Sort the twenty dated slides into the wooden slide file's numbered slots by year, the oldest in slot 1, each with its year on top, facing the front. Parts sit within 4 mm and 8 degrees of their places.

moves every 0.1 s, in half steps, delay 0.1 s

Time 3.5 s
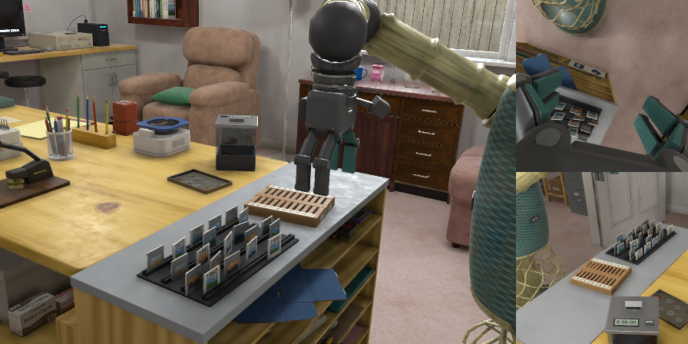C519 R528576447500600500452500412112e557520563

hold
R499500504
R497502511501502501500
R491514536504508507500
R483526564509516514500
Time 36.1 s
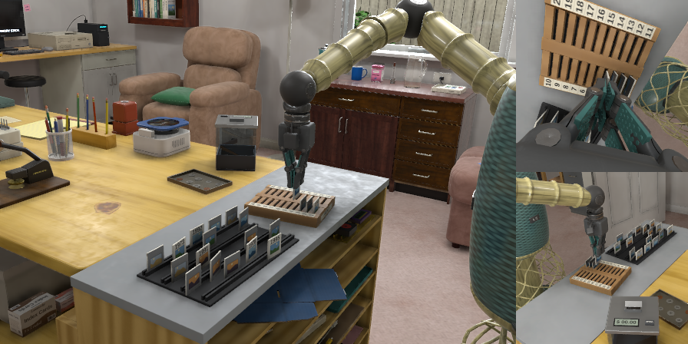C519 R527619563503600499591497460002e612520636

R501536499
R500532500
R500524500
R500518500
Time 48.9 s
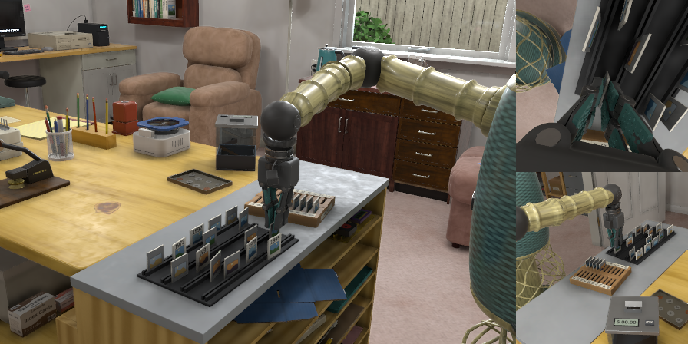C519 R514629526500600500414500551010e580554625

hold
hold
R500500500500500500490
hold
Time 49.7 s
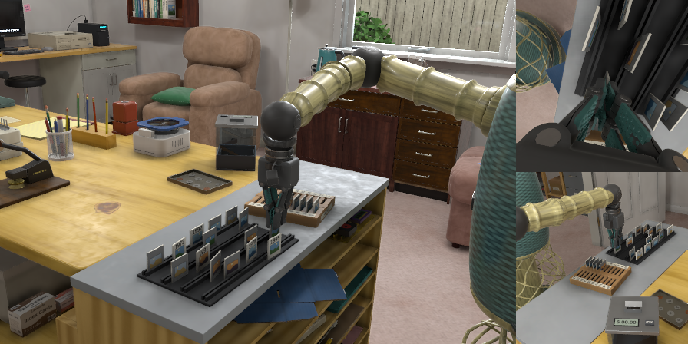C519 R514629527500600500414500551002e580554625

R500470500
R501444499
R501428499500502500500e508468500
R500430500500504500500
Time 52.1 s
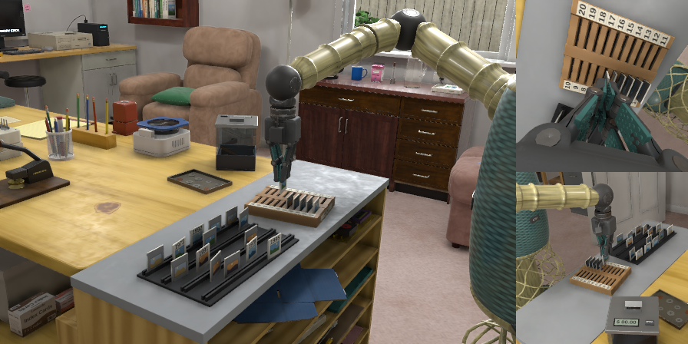C519 R519616567503600499592497460002e609529639

hold
R499500499
hold
hold
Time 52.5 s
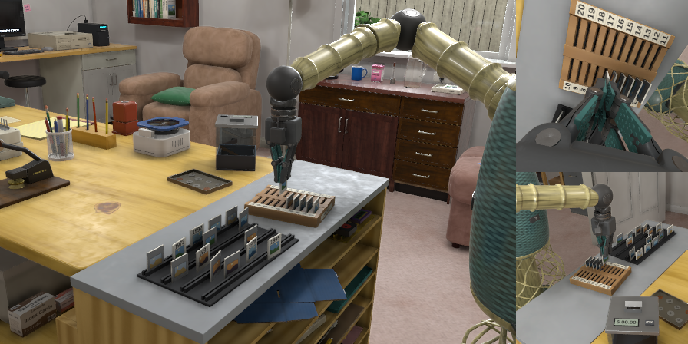C519 R519616567503600499591497460002e609529639

R500500500
R500506500
R500518497
R500530494500498497500
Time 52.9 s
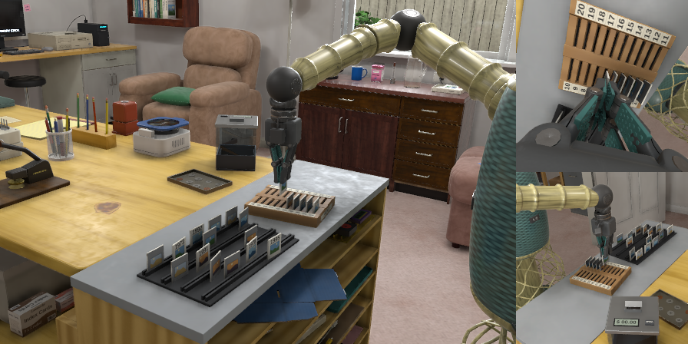C519 R519617567503600499591497460002e609529639

R501538496
R501540499500500500500
R501534499
R501528499
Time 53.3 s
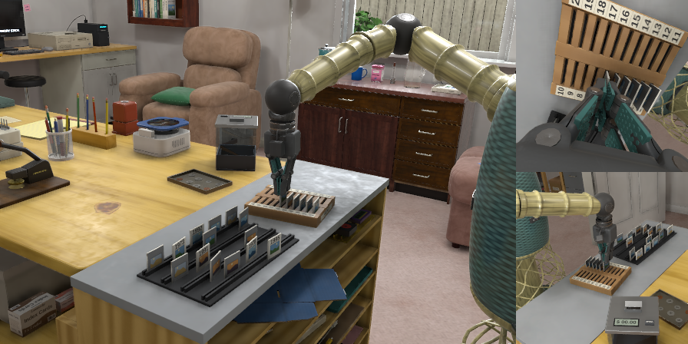C519 R519625566504600499592496460002e607532639

R500522500
R500516500
hold
hold
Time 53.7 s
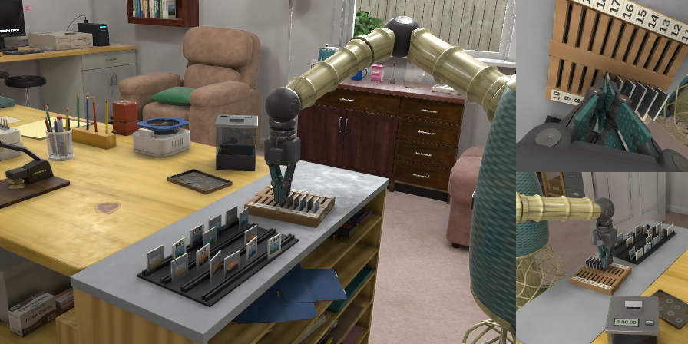C519 R519629566503600499592496460002e606534639

hold
R500500500
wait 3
R500500500500500500510
R500500500500500500504
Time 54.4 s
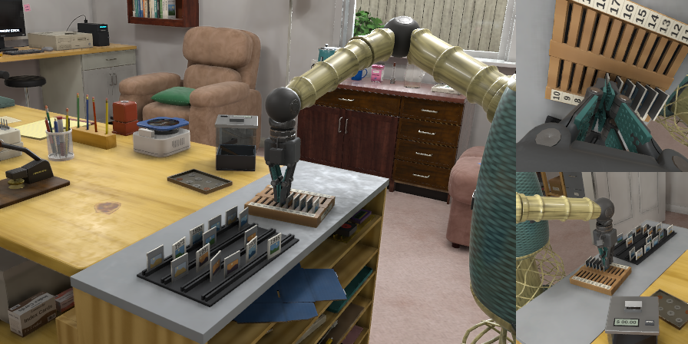C519 R519629566504600498592496460002e606534639

R499498499
R500490497
R500480497
R500464497
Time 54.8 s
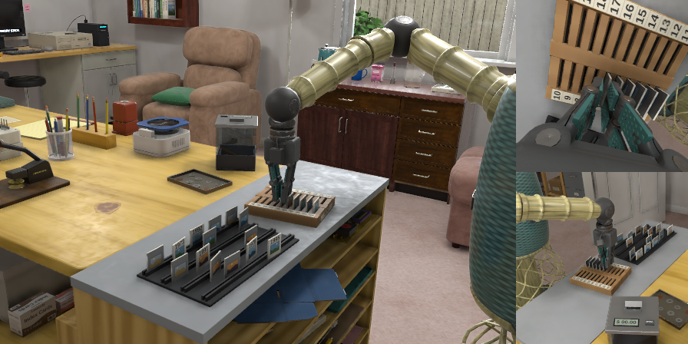C519 R519628566504600498592496460010e606533639

R493454490
R471464467501500501500
R448482442501502501500
R427496417501502501500e416500437
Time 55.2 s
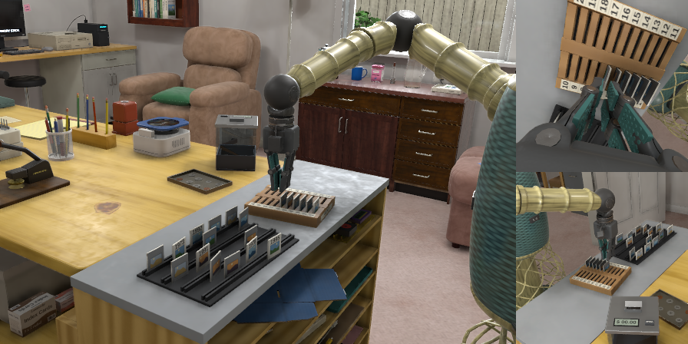C519 R516620563503600499592497460010e604529636

R418504406502502504500e408506426
R421516409502502504500e410510423
R433522422502502504500e426512433
R458520452
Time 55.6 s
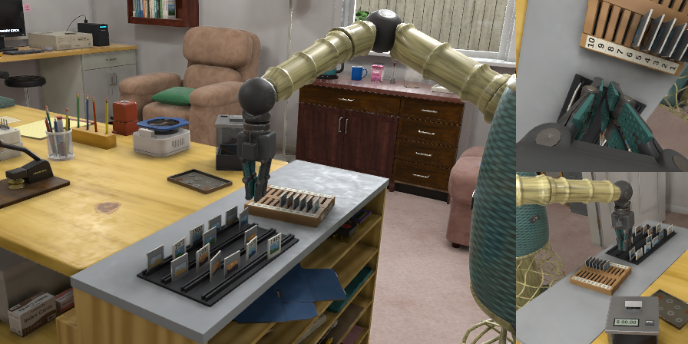C519 R500621545502600500591498458010e586530622

R483512481
R496504496
hold
hold
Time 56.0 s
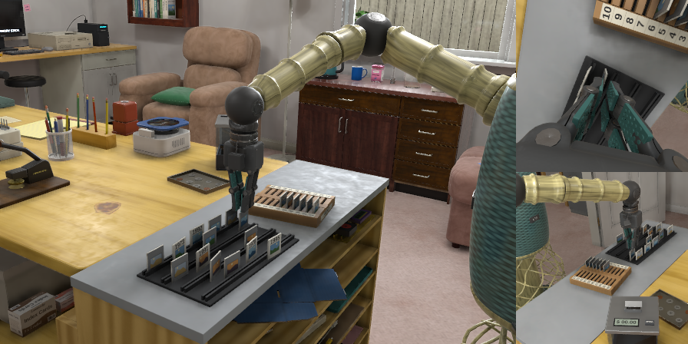C519 R494624538501600500591500458010e579531615

hold
hold
R500510503
R502520504
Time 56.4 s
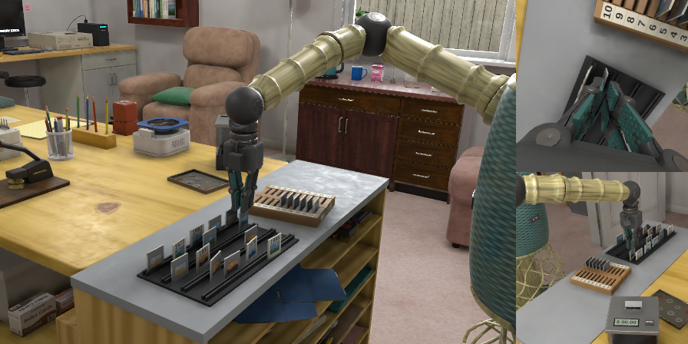C519 R494624538500600500591500458010e579531616

R502524504
R499522501
R499514499
hold
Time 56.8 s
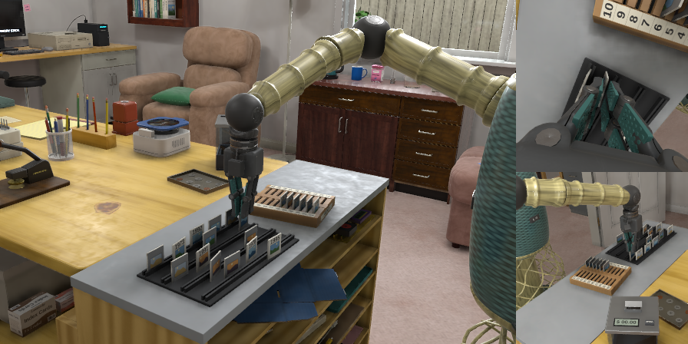C519 R494629539500600500591500458010e578533616

hold
hold
R500500500499500501490
hold
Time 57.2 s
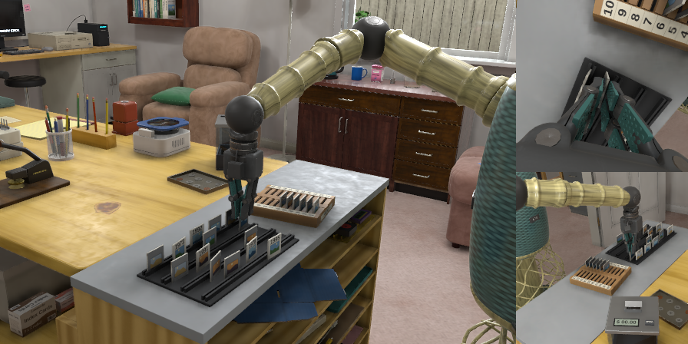C519 R494629539500600500591500458010e578534616

hold
hold
R501498499
R500492500
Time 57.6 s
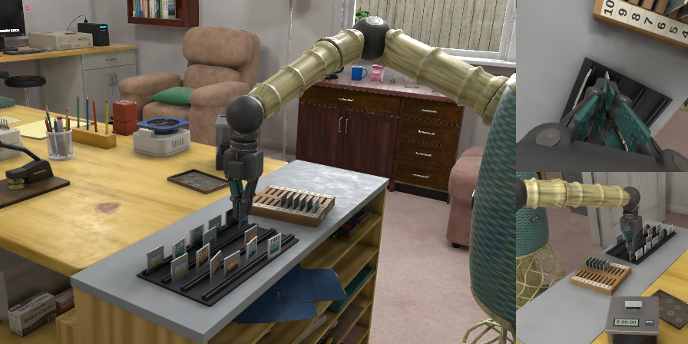C519 R494629539500600499591500458002e578534616

R500480500
R500456500
R501434499
R503428500501496499500e514472500
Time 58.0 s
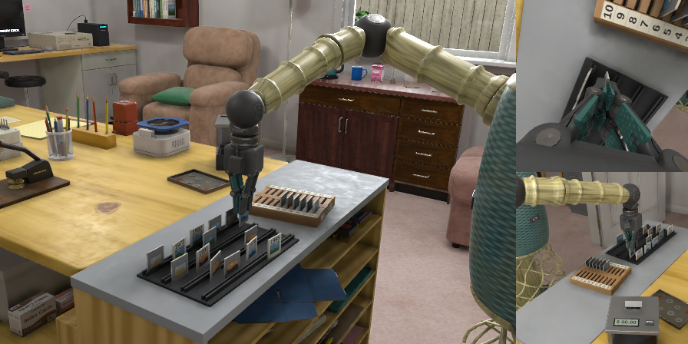C519 R494625539500600500591500458002e580531616

R503438503501490499500
R507462513500466500500
R513482521500438500500
R521496531499418499500
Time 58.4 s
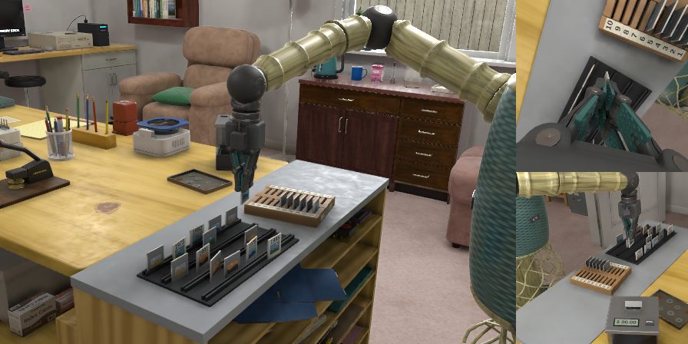C519 R495612540500600500595500469002e583527618

R523500533499406499500e524536542
R524502536499400499500e525538543
R524500536499398499500e525536540
R525500535499400499500
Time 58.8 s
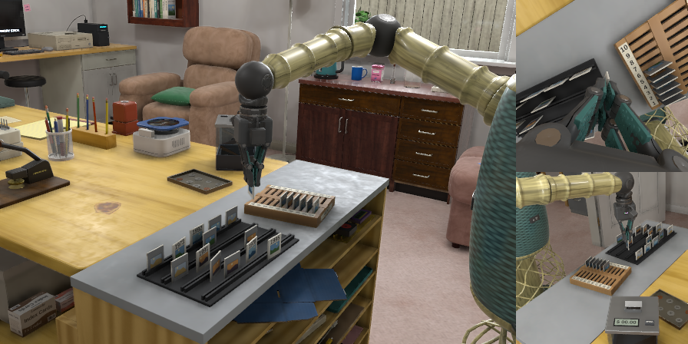C519 R500611547500600499593500536002e589533626

R525500535499400499500
R525500535499398499500
R524500536497396500500
R524500536497398500500e529532533
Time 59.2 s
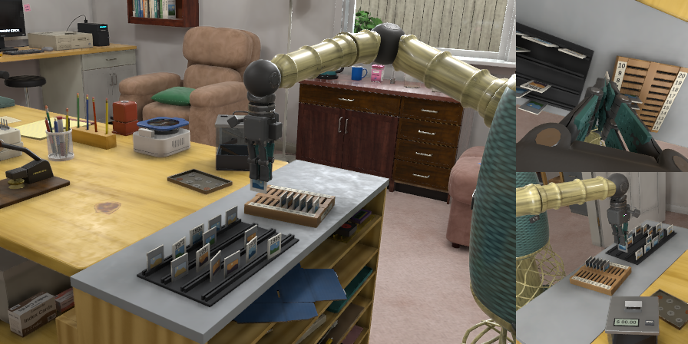C519 R505611555502600499543500590002e595539634

R525500535497400500500e526534530
R525500535499400499500e526528528
R522500535497398500500
R522504535497400500500
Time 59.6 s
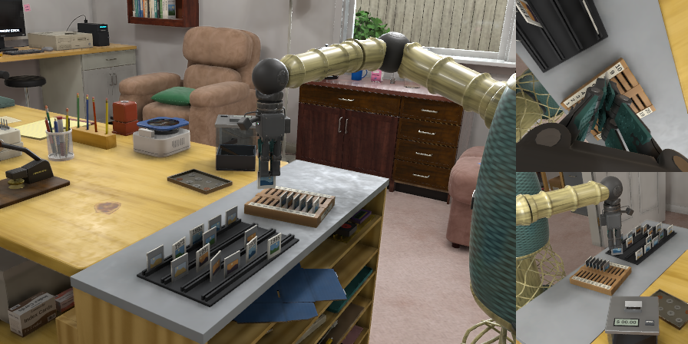C519 R511611563503600499469502595002e601546641

R522512532497406500500
R520520528497416500500
R513520521500442500500e516526515
R507514510500470500500
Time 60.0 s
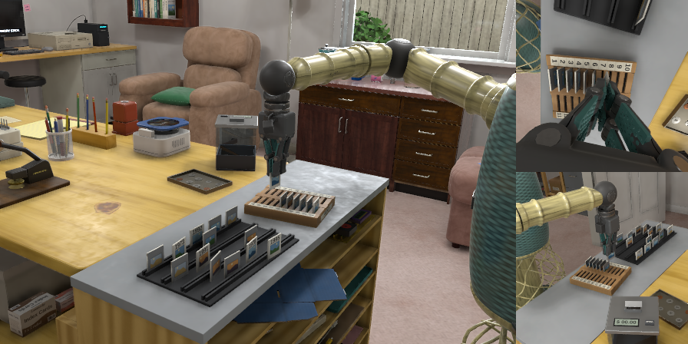C519 R516614571503600498412504548002e608552647

R503508503500488500500
hold
hold
R499514499
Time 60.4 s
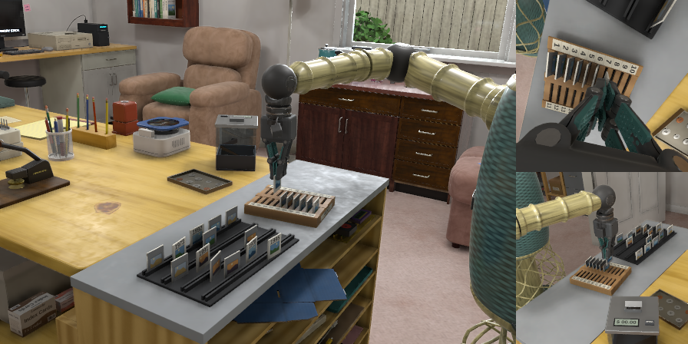C519 R517616572503600499408504540002e608553647

R500530497
R500540497
R501540499
R501536499
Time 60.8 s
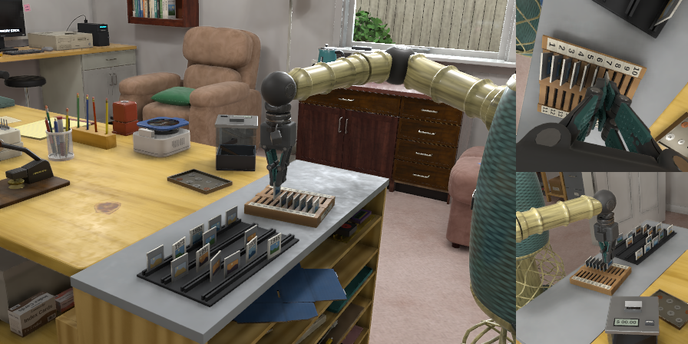C519 R516621571504600499408504540002e608555647

R501532499
R500524500
R500516500
R500508500
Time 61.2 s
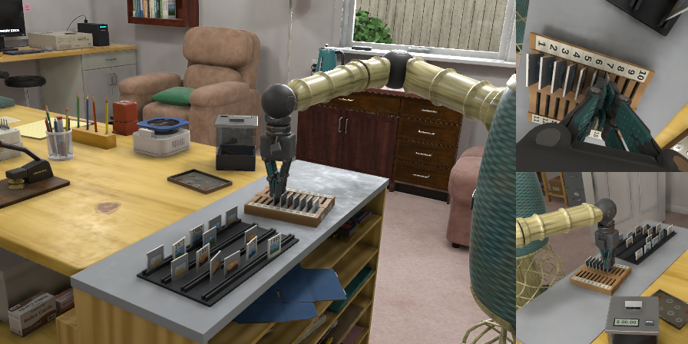C519 R517628571504600499408504540002e607558647

hold
hold
R500500500
hold
hold
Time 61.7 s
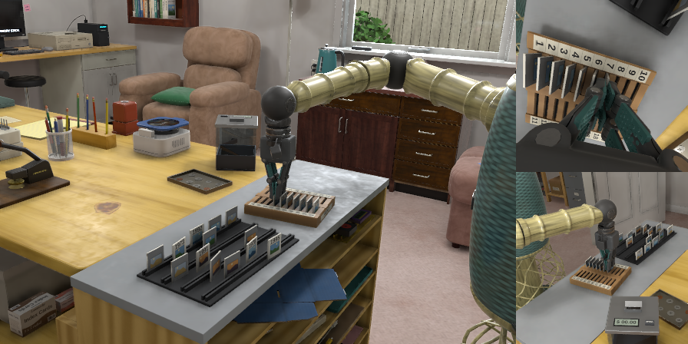C519 R517629571503600499408504540002e607559647

hold
R500500500500500500510
R500500500500500500504
hold
R499494499
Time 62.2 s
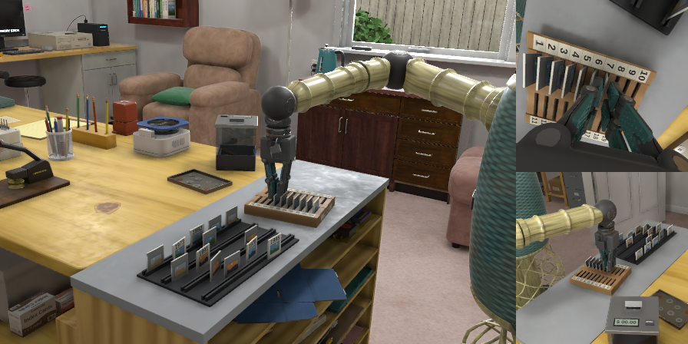C519 R517629571503600499408504540010e607559647

R500486497
R500470497
R500450497
R488446483
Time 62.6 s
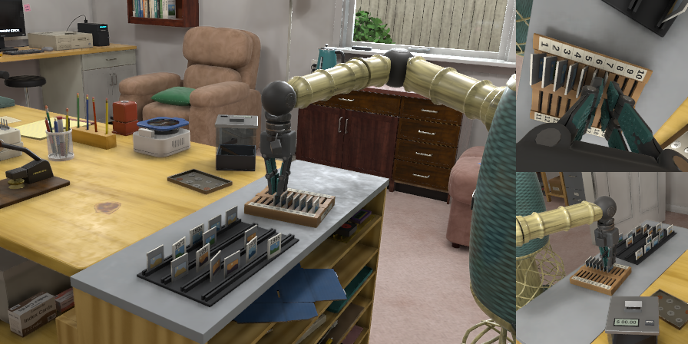C519 R517625571503600499408504540010e608557647

R474462464501502501500
R455482437e440492459
R437496412
R425500399499502501500
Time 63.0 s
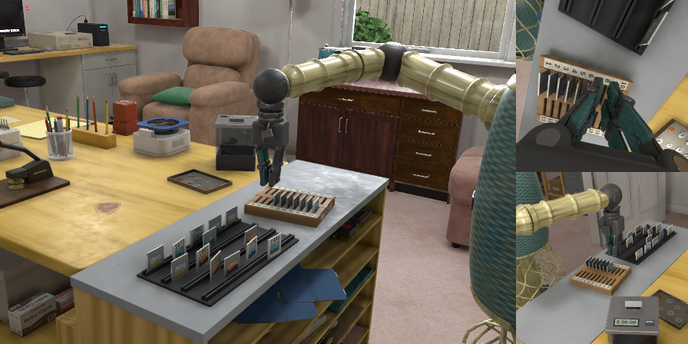C519 R509617561503600499409503541010e600552642

R419500390500502503500
R421500389500502503500e404500409
R419500387500502503500e409506405
R418502389502502504500e414506399
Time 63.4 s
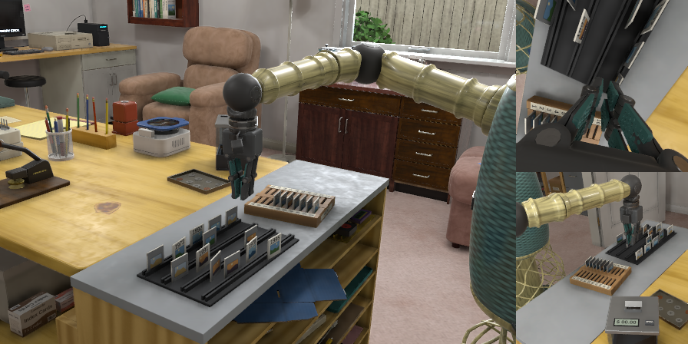C519 R492617538502600499409503542010e579551624

R418500386502502504500
R419502387
R421506392500502503500
R430518406
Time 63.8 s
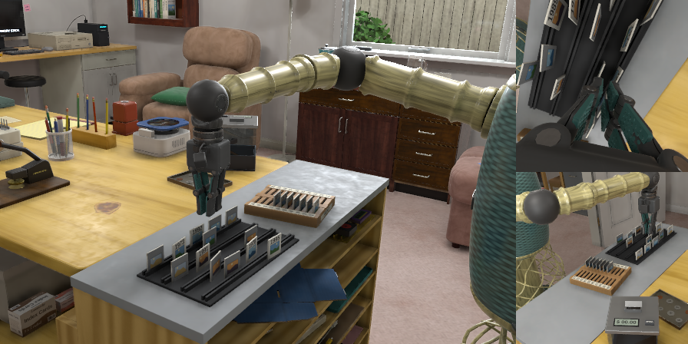C519 R474618514502600500410502544010e561552601

R441530422499502504500
R462530450
R481520476
R494510494500500503500
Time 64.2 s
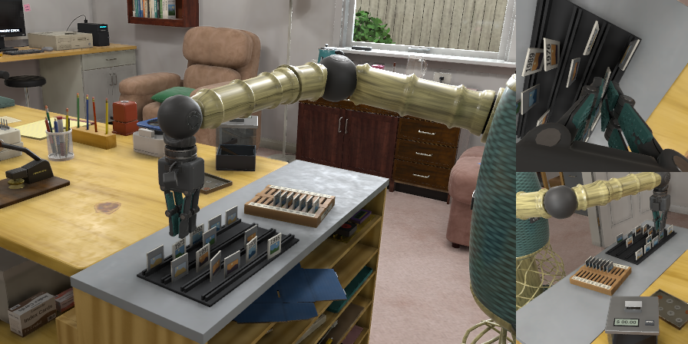C519 R463623500501600500411501545010e551556582

hold
hold
R500500500
R499510501
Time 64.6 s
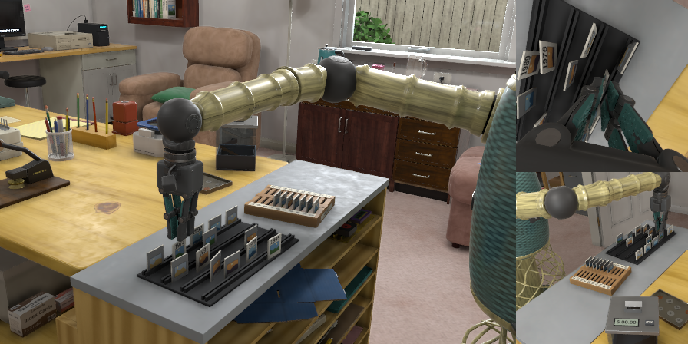C519 R463624499500600500411500545010e551557581

R497520500
R497526500
R500522500
R500512500
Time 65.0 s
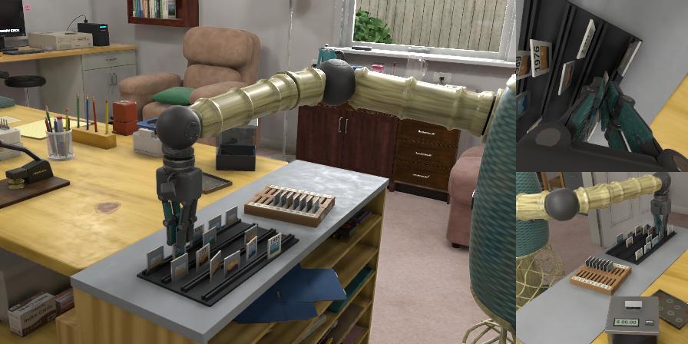C519 R462629500500600500411500545010e550559581

R500504500
hold
hold
R500498500500500500490
hold
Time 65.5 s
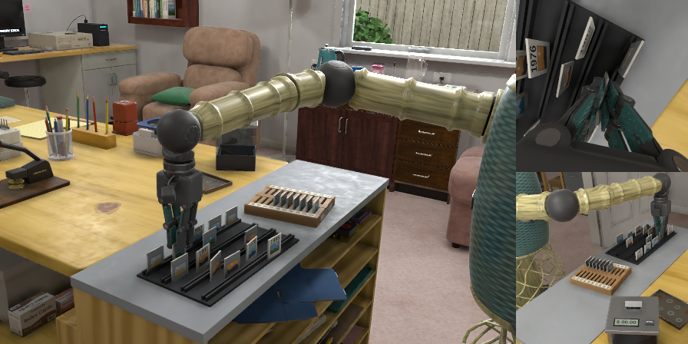C519 R462630500500600500411500545010e550560581

hold
hold
hold
R500492500
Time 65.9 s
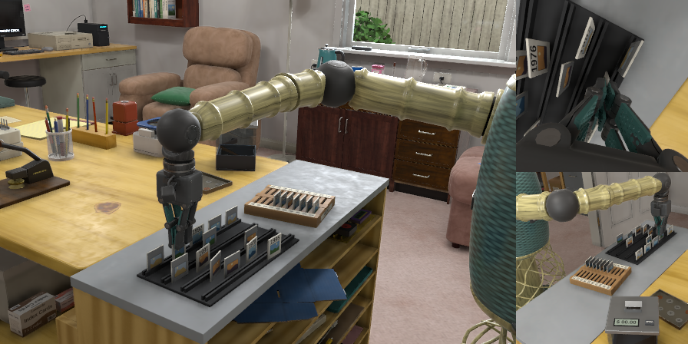C519 R462629500500600500411500545002e550560581

R500480500
R500452500
R503430500
R503426503
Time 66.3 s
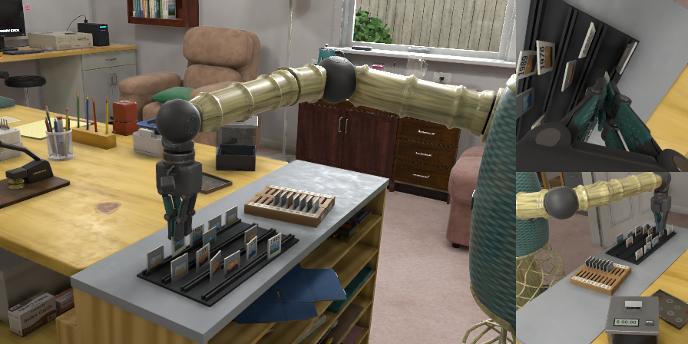C519 R462622500500600499411500545002e551557581

R506440508
R516462526501500499500
R534484549e525496557
R553496578e540498588
